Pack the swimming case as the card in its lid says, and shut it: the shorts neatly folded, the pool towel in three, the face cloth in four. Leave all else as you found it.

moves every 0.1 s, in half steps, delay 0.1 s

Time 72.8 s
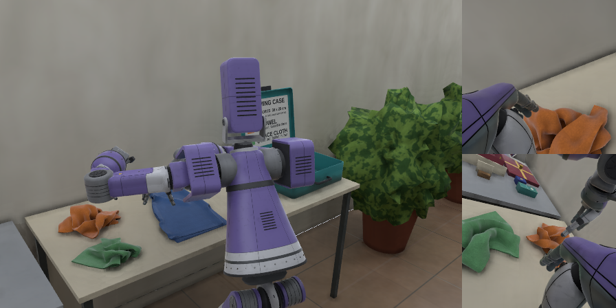C519 R433682631500600500400500503096t515488623i521606624m504607626r487607622e520641674 L372682645500600500589500455096t515512623i521395624m504394625r487393622e398633561

B513479563
B511482555
B509485547
B506488537
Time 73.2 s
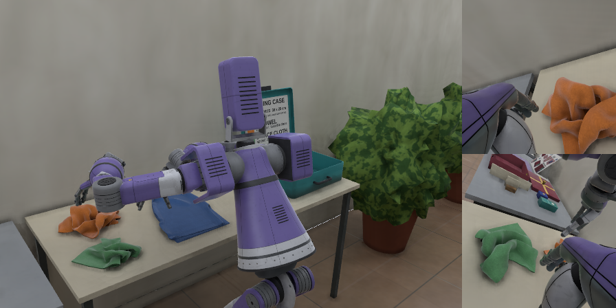C519 R431682622500600500401500485096t515488623i521606624m504607626r487607622e507641680 L368682625500600500596500472096t515512623i521395624m504394625r487393622e410633545

B505491528
B503495516
hold
hold
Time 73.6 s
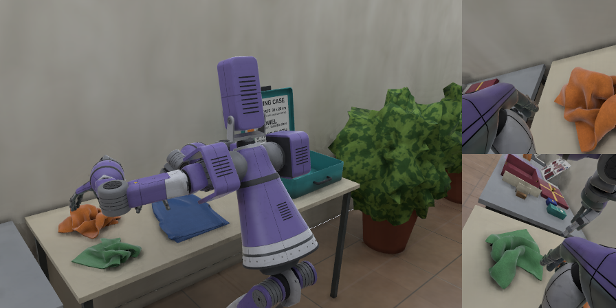C519 R430682618500600500402500478096t515488623i521606624m504607626r487607622e501641682 L368682616500600500598500479096t515512623i521395624m504394625r487393622e416633539

hold
hold
hold
hold
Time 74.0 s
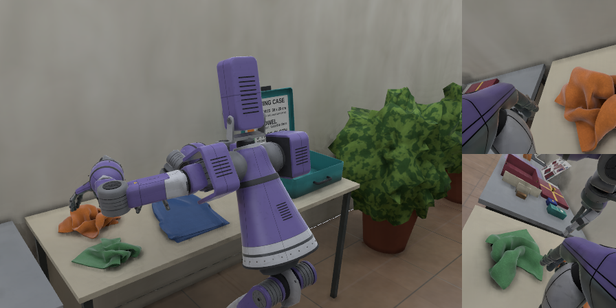C519 R430682617500600500402500478096t515488623i521606624m504607626r487607622e501641682 L368682616500600499598500478096t515512623i521395624m504394625r487393622e416633539

hold
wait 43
R515506532500512500500t500501501i500499501m500499500r500498500 L521506520500506500500t500499501i500501501m500501500r500501500
R529510566500522500500t500506502i500496501m500498500r500497500 L542510542500514500500t500498501i500502501m500503500r500503500
R536514584500526500500t500502501i500498501r500498500 L553512554500518500500
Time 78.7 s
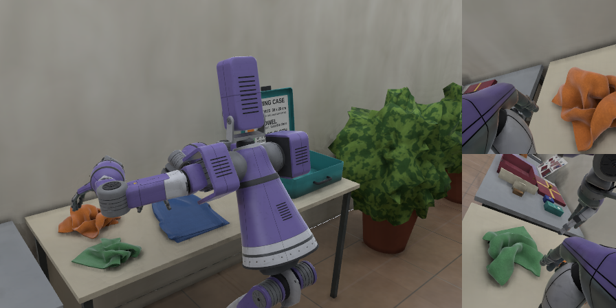C519 R432683622500600500401500484096t515488623i521605624m504606625r487606622e503641683 L370683619500600500597500475096t515512623i521395624m504394625r487394622e416633539

R533512580500526500500t500508502i500497501m500497500r500498500 L551512553500516500500t500497501i500502501
R531512575500528500500t500511502i500497501m500496500e549504541 L550514548500516500500m500502500r500501500
R533512575500528500500t500501500i500499500m500496500r500497500 L550514548500516500500i500503501m500502500r500502500
R534514578500526500500t500502500m500499500 L550514551502516501500t500496501i500499500m500501500
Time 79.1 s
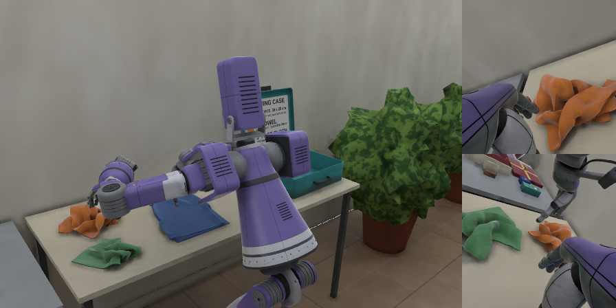C519 R439686639499600500400499504088t515498626i520599626m504602625r487603622e514644693 L381686630500600500593500464096t515509624i521399626m504397625r487397622e414637545

R536514579501526498500t500495499i501503499m500499500r500499500 L552514552502516501500t500489502i500503500m500502500r500503500
R534512578503528499500t500499500r500498500 L552512552500516500500t500497500i500501499m500503500
R532512577500526500500t500508501i500501500m500497500r500497500e553502527 L549512550500516500500t500494501i500501500r500503500
R533514580500526500500t500501500i500502499m500497500e556500526 L550512551500516500500t500503499i500494499r500501500e493518539
